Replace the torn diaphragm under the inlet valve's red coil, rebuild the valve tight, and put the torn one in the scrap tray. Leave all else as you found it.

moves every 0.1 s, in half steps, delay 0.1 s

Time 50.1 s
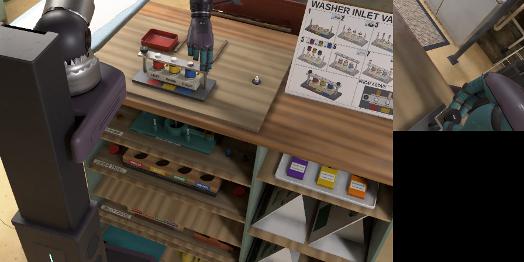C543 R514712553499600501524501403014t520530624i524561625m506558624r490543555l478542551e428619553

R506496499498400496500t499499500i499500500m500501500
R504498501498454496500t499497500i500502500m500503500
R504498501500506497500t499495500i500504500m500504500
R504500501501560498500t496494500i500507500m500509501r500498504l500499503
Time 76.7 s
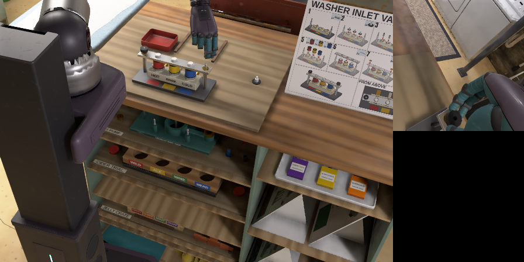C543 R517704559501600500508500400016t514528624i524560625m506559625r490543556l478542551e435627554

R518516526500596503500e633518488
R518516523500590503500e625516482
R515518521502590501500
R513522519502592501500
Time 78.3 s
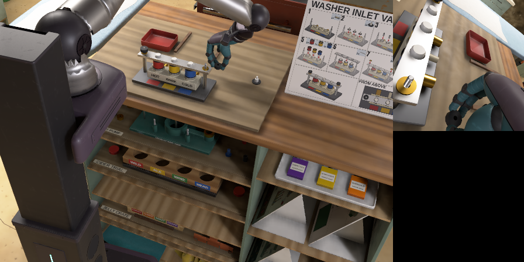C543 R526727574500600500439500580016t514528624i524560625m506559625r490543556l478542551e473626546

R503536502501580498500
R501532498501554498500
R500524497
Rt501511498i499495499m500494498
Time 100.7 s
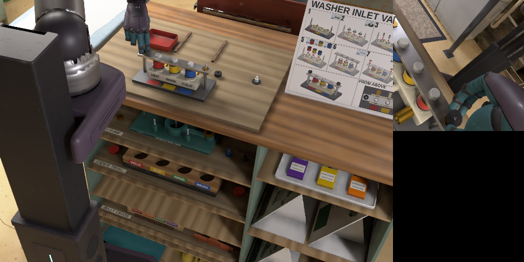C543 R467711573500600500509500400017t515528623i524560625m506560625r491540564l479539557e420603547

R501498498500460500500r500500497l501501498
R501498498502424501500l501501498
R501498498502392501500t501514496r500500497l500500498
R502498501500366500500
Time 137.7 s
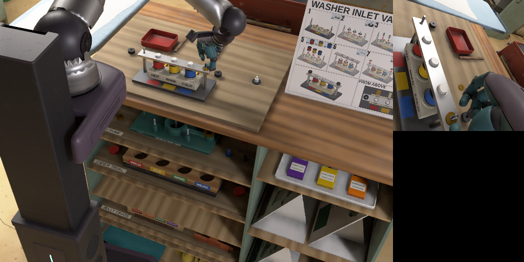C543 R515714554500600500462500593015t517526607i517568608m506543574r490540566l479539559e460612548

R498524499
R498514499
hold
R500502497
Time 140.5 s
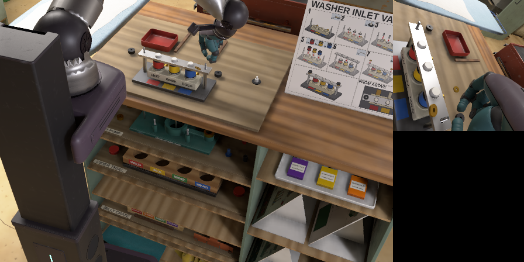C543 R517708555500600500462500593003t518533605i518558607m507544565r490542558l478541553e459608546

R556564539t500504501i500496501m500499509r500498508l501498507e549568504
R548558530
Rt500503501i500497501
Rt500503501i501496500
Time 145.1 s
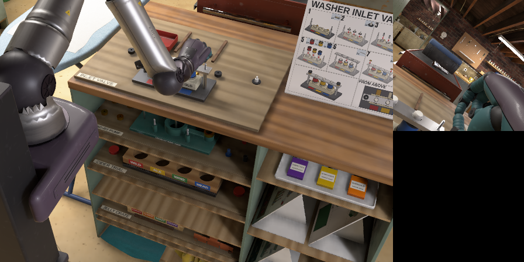C543 R507701540526576560530435570000t517539606i519551608m507544568r490541561l478540555e448605505

B448500500
B457500499
B467500499
B479500500
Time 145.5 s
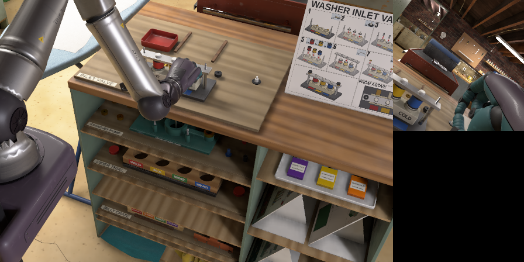C543 R500701517526576560530435570000t517539606i519551608m507544568r490541561l478540555e441605483

B490500500
hold
hold
hold
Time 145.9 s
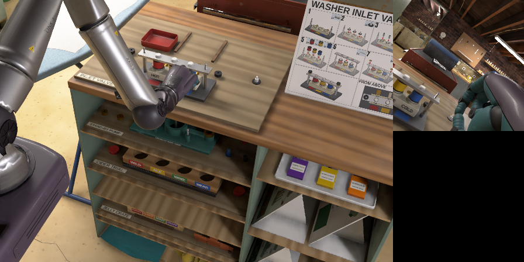C543 R499701512526576560530435570000t517539606i519551608m507544568r490541561l478540555e439605477

hold
hold
Rt502502500i500501501m500499501
Rt520511501i498515510m499498513r500498503
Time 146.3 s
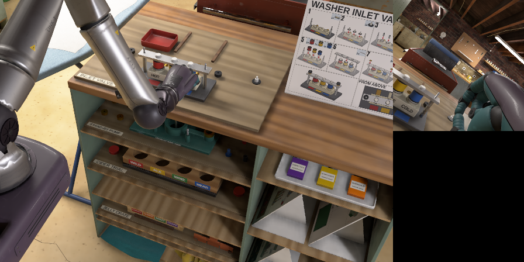C543 R499701512526576560530435570000t518539606i519551608m507544568r490541561l478540555e439605477

Rt538525495i496555512m497519547r499502531l501497510
Rt542539484i501580495m497571554r495538557l495513540
Rt526546473i508569483m498605522r491593540l485553546
Rt503543471i509539477m500585492r493600506l479582519
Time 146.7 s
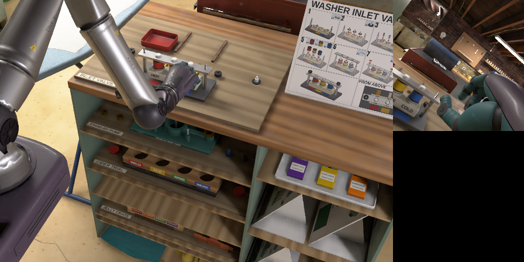C543 R499701512526576560530435570007t554561604i516603621m504562616r489543594l480537570e439605477

Rt491529480i507514487r497563484l484569492
Rt492513490i502501499m501511491r501522485l495528488
Rt497495505i496483514m500487509r501499500l499505495
Rt495480512i491450526m500440517r502459518l502483511
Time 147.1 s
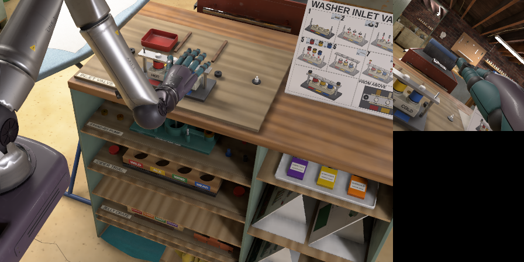C543 R499701512526576560530435570025t558603574i525639602m504647608r483640603l459618590e439605477

Rt486465514i492423522m501405490r505413503l510448510
Rt473456504i496432509m502417455r507410466l517426483
Rt472462494i500460499m501457451r505445449l515442459
Rt479474493m500489473r503484461l511475463
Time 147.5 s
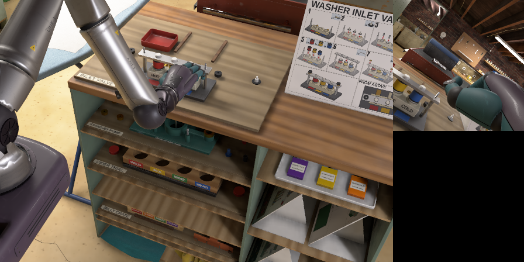C543 R499701512526576560530435570000t543572588i516566629m505554603r488556606l467563601e439605477

Rt489487496i500497499m501499494
Rt495495499i500496499m501500498r500499495l501500494
R500500500t498498499i500496499
R500504500i500497499
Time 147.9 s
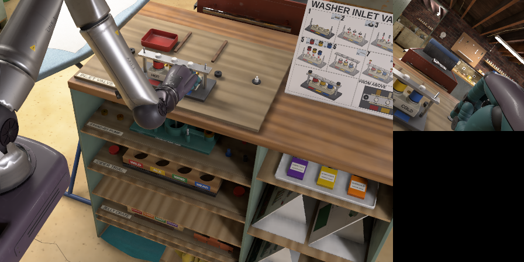C543 R499701512526576560530435570000t523546581i517551625m506544576r490540567l478538563e439605477

R500512497t499499499e500514500
R500520497e500522500
R500528497e498532499
R500536497e498538499
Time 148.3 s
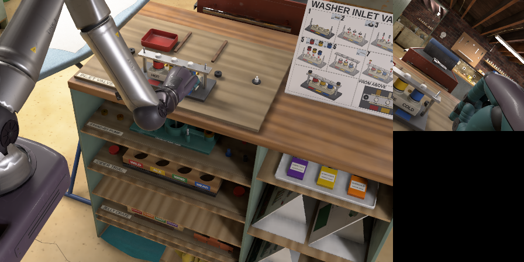C543 R499703512526576560530435570000t521544580i517548625m507544575r490540566l478539560e439608477

R500546497e500548500
R500554497e502556501
R501562498e503562502
R501566498e503566502
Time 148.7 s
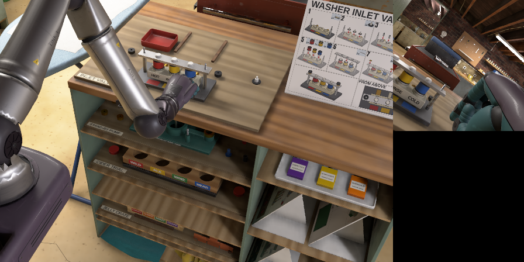C543 R499711512526576560530435570000t521544580i517548625m507544575r490540566l478539560e440616478

R501568498e503568502
R500564497e502566501
R498560499e500562500
R498560499e500562500
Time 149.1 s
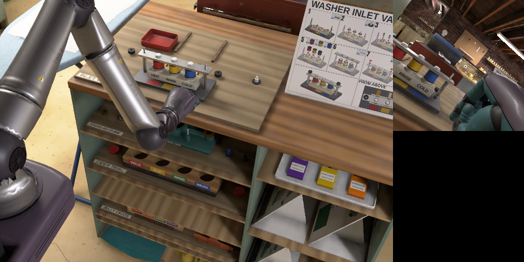C543 R499720512526576560530435570000t521544580i517548625m507544575r490540566l478539560e440624478

R498560499e500562500
R500560497e500562500
R500560497e500562500
R500560497e500562500
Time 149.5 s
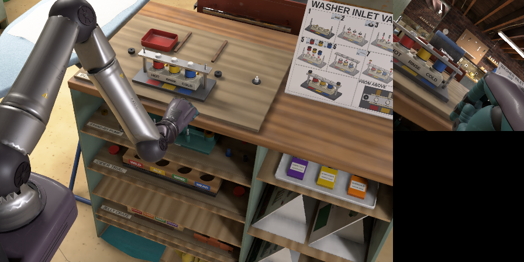C543 R499731512526576560530435570000t521544580i517548625m507544575r490540566l478539560e440636478

R501560498e500562500
R501558498e500560500
R501556498e500558500
R500558497e500560500
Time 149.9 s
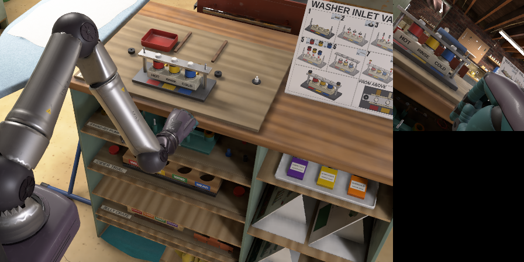C543 R499741512526576560530435570000t521544580i517548625m507544575r490540566l478539560e440645478

R498556499e499560502
R498556499e499558502
R498554499e500556500
R500554497e500556500
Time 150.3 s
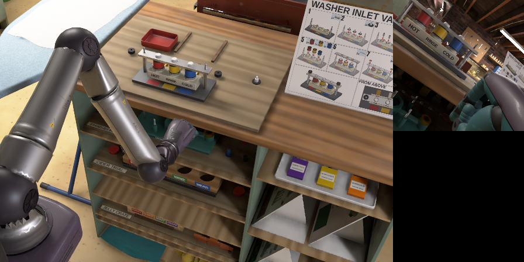C543 R499750512526576560530435570000t521544580i517548625m507544575r490540566l478539560e440654478

R501554498e500556500
R501554498e500556500
R501554498e500556500
R500556497e500558500
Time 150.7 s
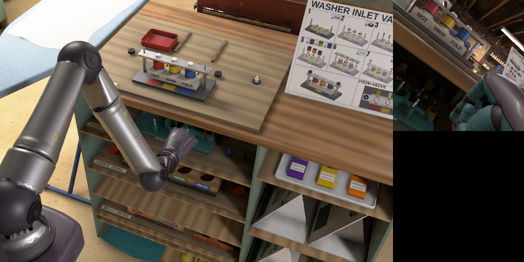C543 R499758512526576560530435570000t521544580i517548625m507544575r490540566l478539560e440663478

R500554497e500556500
R498554499e500554500
R498552499e500552500
R500550500e500552500
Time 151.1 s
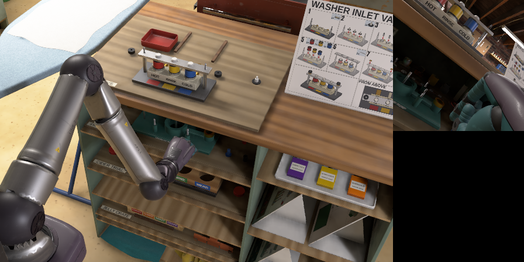C543 R499767512526576560530435570000t521544580i517548625m507544575r490540566l478539560e440672478

R501552498e500554500
R501554498e500556500
R500556497e500558500
R500556497e500558500
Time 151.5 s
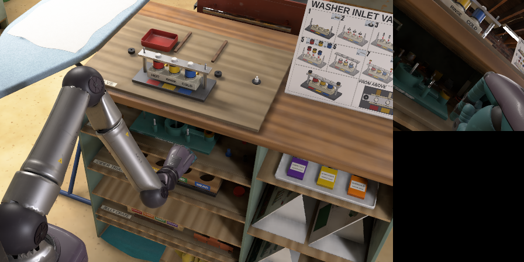C543 R499774512526576560530435570000t521544580i517548625m507544575r490540566l478539560e440678478

R498554499e498556499
R498556499e500558500
R500556500e500558500
R501556498e500558500
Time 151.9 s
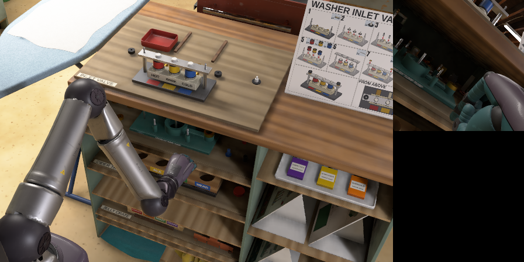C543 R499783512526576560530435570000t521544580i517548625m507544575r490540566l478539560e440687478

R501558498e500560500
R500556497e500560500
R500554497e498556499
R498546499e496550499
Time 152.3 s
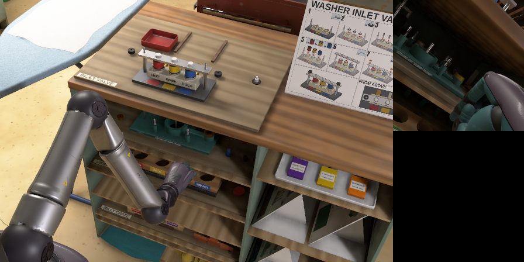C543 R499794512526576560530435570000t521544580i517548625m507544575r490540566l478539560e440698478

R500538500e495542496
R500530500e497532498
R501520498e498522499
R500512497
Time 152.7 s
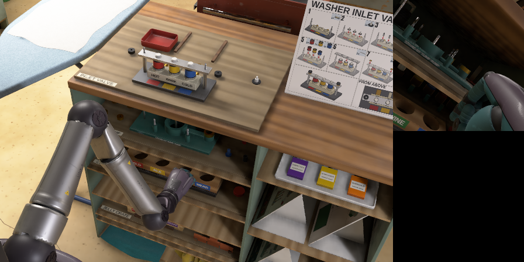C543 R499799512526576560530435570000t521544580i517548625m507544575r490540566l478539560e439703477

hold
hold
hold
hold
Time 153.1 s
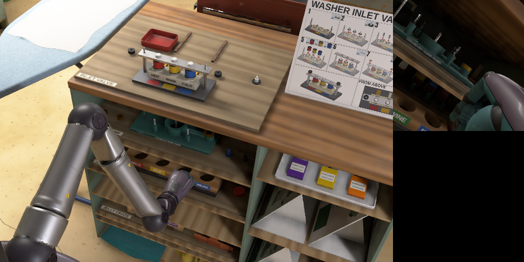C543 R499801512526576560530435570000t521544580i517548625m507544575r490540566l478539560e439705477

hold
R500502500
R500510500e500512500
R500520500e500522500
R501532498e500534500
R501542498e500544500
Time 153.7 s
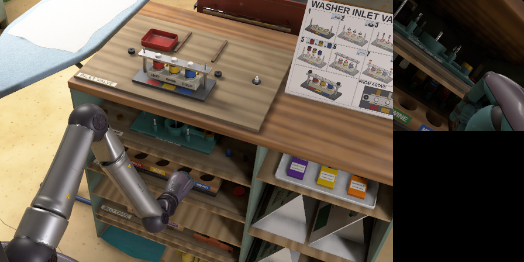C543 R499803512526576560530435570000t521544580i517548625m507544575r490540566l478539560e439707478

R500552497e502554501
R498562499e503564502
R498564499e503564502
R500564500e503564502
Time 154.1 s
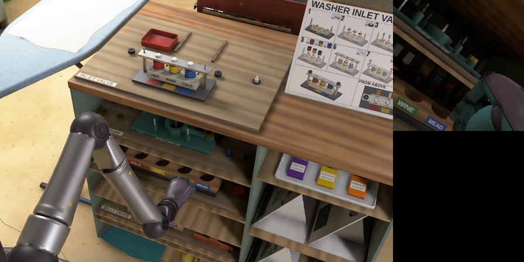C543 R499810512526576560530435570000t521544580i517548625m507544575r490540566l478539560e440714478

R501558498e502560501
R501556498e502558501
R500554497e500556500
R498554499e500556500
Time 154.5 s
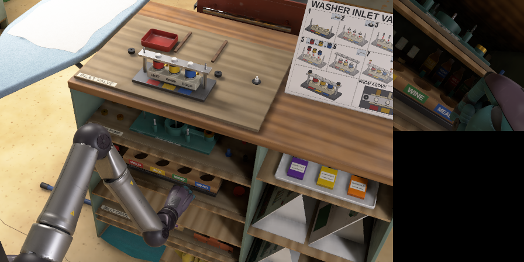C543 R499820512526576560530435570000t521544580i517548625m507544575r490540566l478539560e440724478

R498554499e500556500
R500552500e500554500
R500552500e500554500
R500552500e500554500
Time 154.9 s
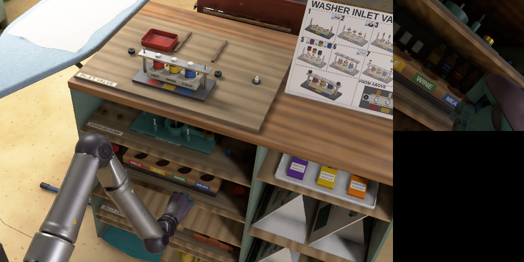C543 R499830512526576560530435570000t521544580i517548625m507544575r490540566l478539560e440734478

R501552498e500554500
R501550498e498554499
R500554497e498556499
R498558499e498560499
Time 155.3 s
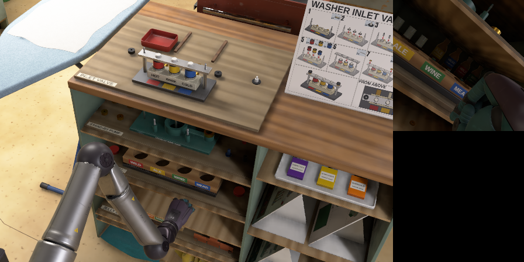C543 R499837512526576560530435570000t521544580i517548625m507544575r490540566l478539560e440741478

R498564499e502564501
R500560500e502562501
R501556498e500558500
R501556498e500558500
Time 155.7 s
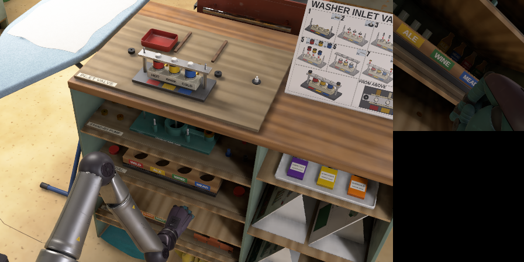C543 R499848512526576560530435570000t521544580i517548625m507544575r490540566l478539560e440752478

R500556500e500558500
R500556500e500558500
R500556500e500558500
R498556499e500558500
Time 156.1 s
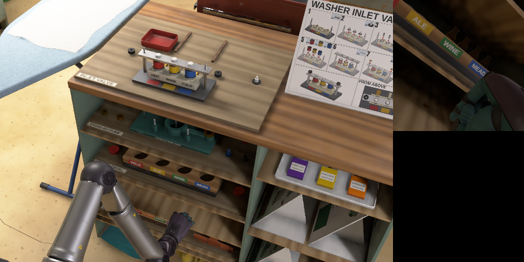C543 R499855512526576560530435570000t521544580i517548625m507544575r490540566l478539560e440759478

R498556499e500558500
R498556499e500558500
R501556498e500558500
R501552498e498554499
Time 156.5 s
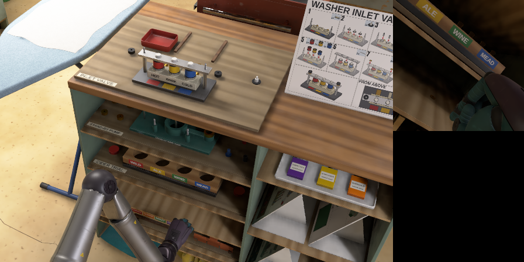C543 R499864512526576560530435570000t521544580i517548625m507544575r490540566l478539560e440768478

R501544498e495548496
R500532500e495536496
R500520500
R500510500
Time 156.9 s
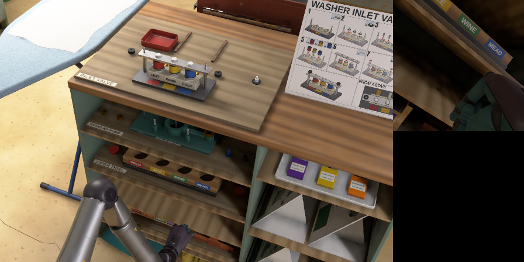C543 R499872512526576560530435570000t521544580i517548625m507544575r490540566l478539560e440776477

hold
hold
hold
hold
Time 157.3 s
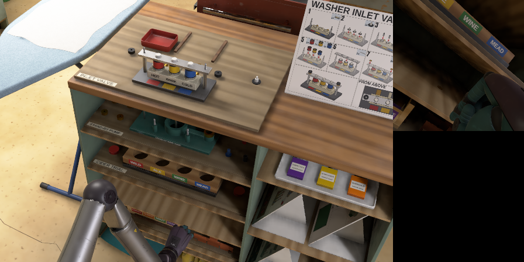C543 R499873512526576560530435570000t521544580i517548625m507544575r490540566l478539560e439777477

R509502522
R517502545
R526504569
R532504581
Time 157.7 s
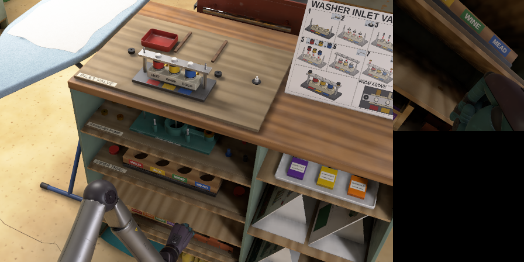C543 R501874518526576560530435570000t521544580i517548625m507544575r490540566l478539560e440778478

R535504588
R535504590e501524508
R534504592e503528510
R534504592501498498500e506532509
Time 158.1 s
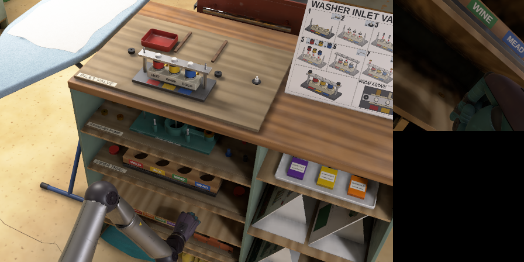C543 R506875530525576560530435570000t521544580i517548625m507544575r490540566l478539560e440780478

R534504592e511536508
R534506589e512536507
R532504581e514534505
R527502567e512528504
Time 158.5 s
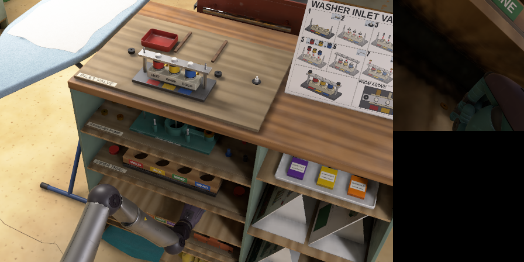C543 R511876545525576561529434570000t521544580i517548625m507544575r490540566l478539560e441785480

R520500544e508520503
hold
hold
R500498503
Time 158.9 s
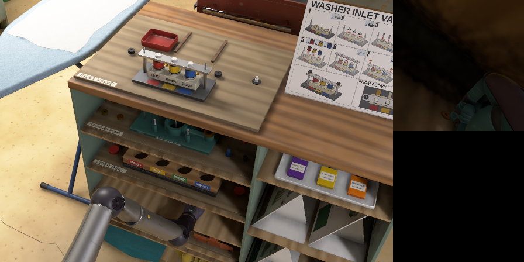C543 R514876552525576560529434570000t521544580i517548625m507544575r490540566l478539560e443788480

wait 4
R500498500
R502498501
hold
hold
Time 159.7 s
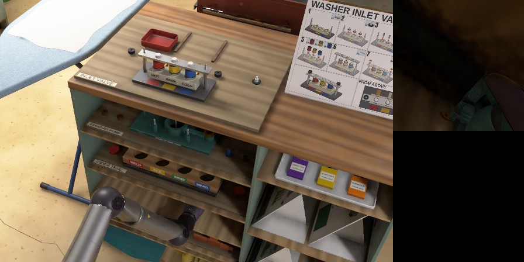C543 R514876552526575561529434570000t521544580i517548625m507544575r490540566l478539560e443789480

hold
R509504522
R518508540
R518516543
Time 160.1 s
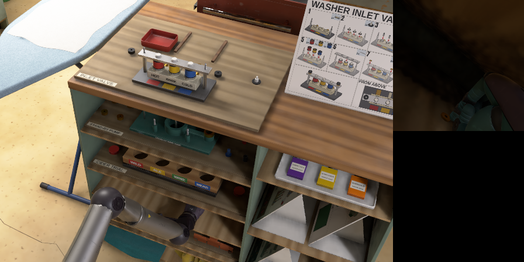C543 R515877555525575561529434570000t521544580i517548625m507544575r490540566l478539560e444790480

R513520529
R507516515
hold
R502502501
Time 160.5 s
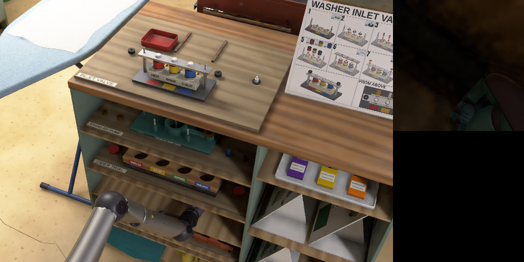C543 R517879559525575561529434570000t521544580i517548625m507544575r490540566l478539560e445794481

Ri500499500
Ri500498499
Ri500499500
hold
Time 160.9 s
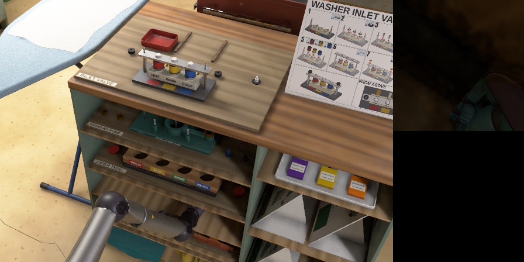C543 R517879559526575561529434570000t521544580i517546624m507544575r490540566l478539560e446794481

R495500489
R491502481
R485500469i500501500
R484500461
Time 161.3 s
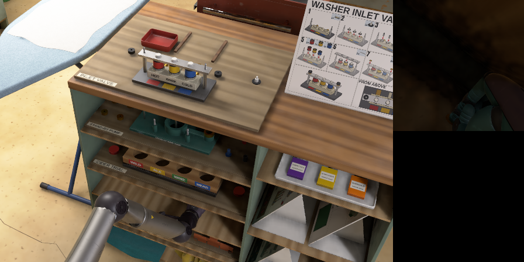C543 R516880557526575561529434570000t521544580i517548624m507544575r490540566l478539560e445794481

R482500457
R482500454i500502501
R480500453
R478500452
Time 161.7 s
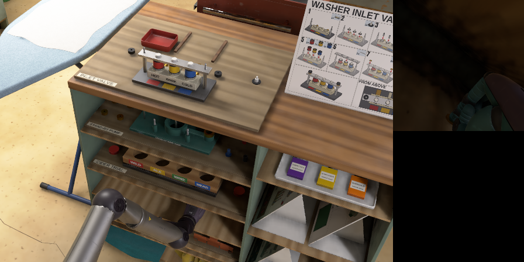C543 R513880551526575561529434570000t521544580i517548625m507544575r490540566l478539560e444791480

R478500452e489490502
R480500453i500499500
R480500453i500498499
R481498451
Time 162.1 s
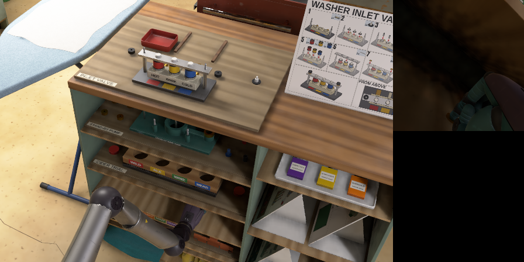C543 R510880543526575561529434570000t521544580i517550625m507544575r490540566l478539560e442789480

R481500451i500498499
R481500451i499501500
R482500454
R482500457i499502501
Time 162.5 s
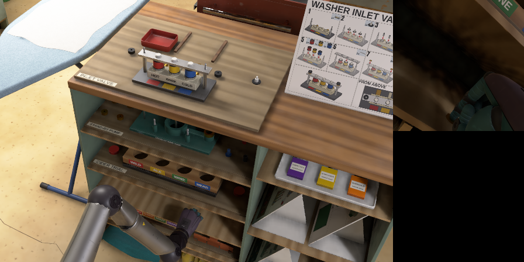C543 R507880536526575561529434570000t521544580i517550625m507544575r490540566l478539560e441786480

R487498471i500495499
hold
Ri500495499
R498500496i500496499
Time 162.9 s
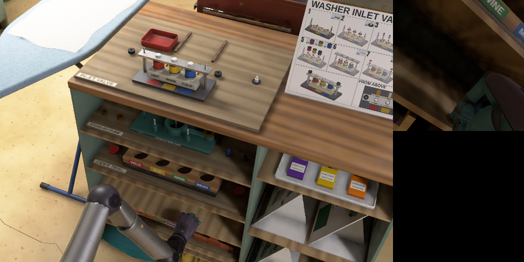C543 R505880531526575561529434570000t521544580i517549625m507544575r490540566l478539560e441785480

hold
hold
Ri500497499
R499500494
R495498489
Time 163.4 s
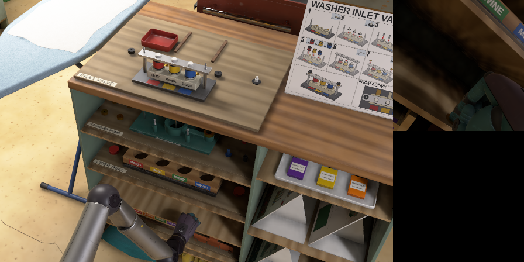C543 R505880531526575561529434570000t521544580i517548625m507544575r490540566l478539560e441785480

R495488486499500502500
R493476485496500502500
R491470478489500505500
R486472468481500509500i500501500
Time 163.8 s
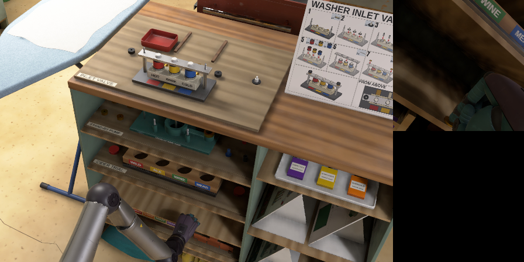C543 R504877528525577559530436571000t521544580i518546624m507544575r490540566l478539560e440781479

R486478468471500513500i500502501e473440483
R487484471463500517500
R491488478457500518500i500502501
R493490482456500520500
